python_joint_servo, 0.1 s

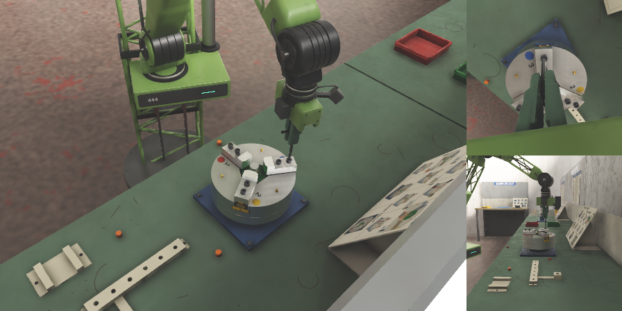R joints -16 26 97 0 57 -83, 786 205 196, 0 0 -100, 99 15 0, 5. Torso joints 567. Base. Camera 1393 -103 838, -67 19 -72, 25 97 2
arm.servo_j([-0.274, 0.452, 1.691, 0.002, 1.002, -1.444])
arm.gripper.move(0.005)
torso.move(0.567)
base.move(0.000, 0.000, 0.000)

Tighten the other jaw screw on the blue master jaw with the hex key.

arm.servo_j([-0.274, 0.453, 1.688, 0.001, 1.004, -1.801])
arm.gripper.move(0.000)
